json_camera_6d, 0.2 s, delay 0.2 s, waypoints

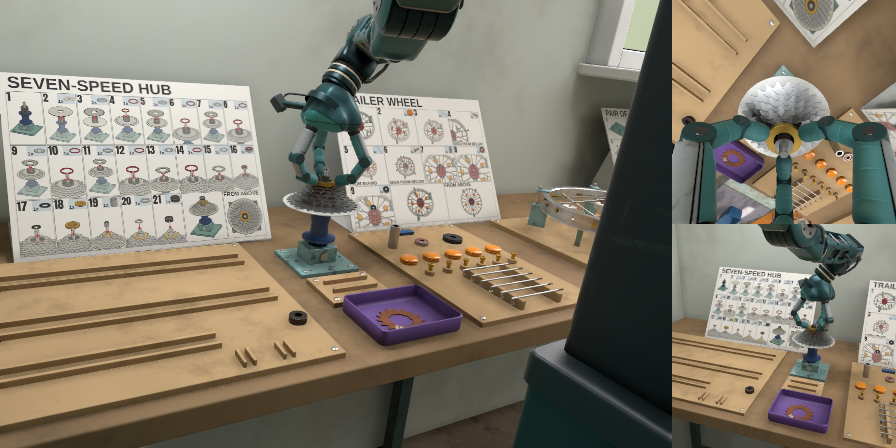R -19 -68 928, -11 94 32, 72 -15 68, 36, tips 0 -27 137, 23 13 136, -22 13 137. Base. Camera 367, 11 -94 -32
{"arm": {"position": [-0.019, -0.068, 0.928], "rotation": [-0.691, -0.302, 0.657, 0.715, -0.150, 0.683], "gripper": 0.036, "thumb": [0.000, -0.027, 0.137], "index": [0.023, 0.013, 0.136], "middle": [-0.022, 0.013, 0.137]}, "base": [0.000, 0.000, 0.000]}

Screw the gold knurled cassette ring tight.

{"arm": {"position": [-0.019, -0.066, 0.927], "rotation": [0.033, -0.312, 0.949, 0.993, 0.117, 0.003], "gripper": 0.019, "thumb": [0.000, -0.024, 0.135], "index": [0.017, 0.010, 0.134], "middle": [-0.016, 0.009, 0.133]}, "base": [0.000, 0.000, 0.000]}
